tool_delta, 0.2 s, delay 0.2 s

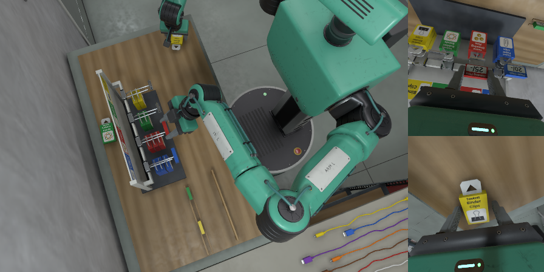R -108 1142 724, 1 99 17, -100 0 8, 68. L -113 929 252, -58 78 -22, 35 0 -94, 48. Base. Camera 2051, 1 97 24, 100 -1 0

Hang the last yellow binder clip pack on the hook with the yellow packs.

R501500507500500500500 L507500511500500500495 B500500500
